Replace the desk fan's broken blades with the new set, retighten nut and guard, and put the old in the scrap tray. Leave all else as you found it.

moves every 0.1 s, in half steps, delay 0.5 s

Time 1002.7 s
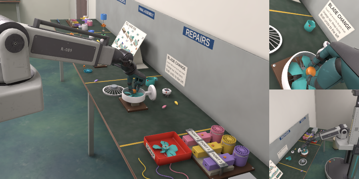C526 R509651569499600499572501569016t514530622i524560622m506561622r492528565l484531557e477593530

R502500499497608497500
R502500499497606500500
R502500499497606500500
R500500497498606501500
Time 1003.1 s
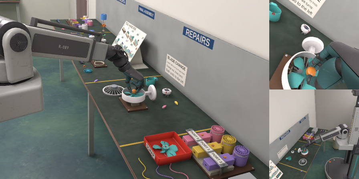C526 R509651569499600501600501506016t514529622i524560622m506561622r492529565l484531557e468594542

R500500497497606503500
R502502499497606503500
R502502499498606501500
R500500497500600503500
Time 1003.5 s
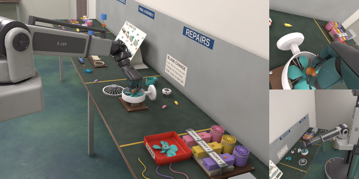C526 R509651568500600501574500433016t515530623i524560622m506561622r492529565l484531557e471595561

R502500499498562504500
R502500499498522504500
hold
hold
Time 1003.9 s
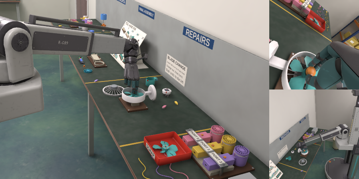C526 R508651568501600500504500400016t515529623i524560622m506560622r492529565l484531557e487596575

R501500502t502512496i499494498m500495498
R503498503t501504499i500498500m500498500r500500499l500500501
R503498503500494500500t500499500i499500500m500500499r500500501l501500500
R503498500502484499500i499500500m500500499r499500500l501500500
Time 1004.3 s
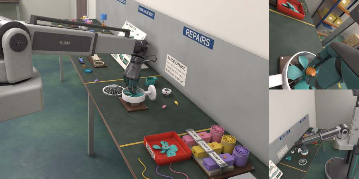C526 R508651568500600500466500406016t515529623i524560622m506560622r492529565l484531557e499596577

R503500500503462500500t500498500m500500499r500500499l501500500
R503500500500440500500t500498500i500499500r500500499l499500500
R501498502500418500500t500496500i500502500m500502500l499500500
R500498500500404500500t500495500i500508500m500506500r500500503l500499504
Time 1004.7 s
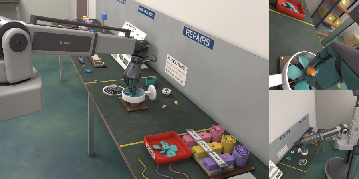C526 R508650569500600499467499406017t515529623i524562623m507562623r492529565l484531557e499596577

R500500500500396500500t500497500i500509500m500507500r499501505l500499506
R502500499499394498500t500500499i500506499r499501505l500500506
R500500500500394497500i500501499m500502500l499502509
R500498500502394499500r500501503
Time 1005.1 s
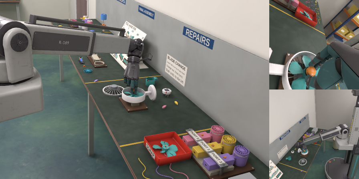C526 R508650569500600500501500400021t515527623i524563623m507563622r492529565l483531556e492596577

R500498497500394500500r500501503
R500500497500394500500i500499500r500501503
R500500497503394500500r500501503l500501502
R500500497503398500500r500501503l500501502
